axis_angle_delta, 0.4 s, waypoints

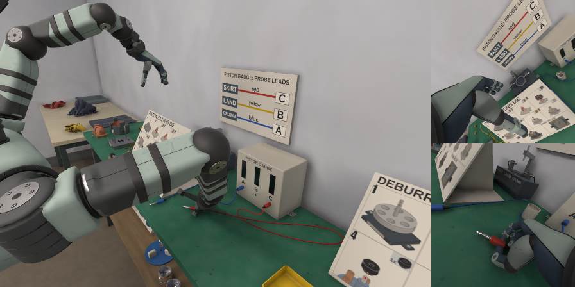R 531 -68 -3, -17 43 -88, 93 36 0, 2, tips 15 27 90, 17 48 91, 6 36 57, -9 34 52. L 542 148 450, 0 0 -100, -100 0 0, 81, tips 13 10 103, 18 -89 104, 3 -89 105, -11 -90 102. Base. Camera 42 -616 570, 68 63 -38, 68 -74 0

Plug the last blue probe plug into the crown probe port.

right position: 0.0 0.0 0.2; gripper: 0.0; thumb: 0.1 0.9 -0.4; index: 0.0 -1.0 -0.5; middle: 0.0 0.0 -0.4; ring: 0.0 0.0 -0.3
left position: 0.0 0.0 0.0; rotation: -0.50 -0.86 -0.04 0.1
base: 0.0 0.0 0.0
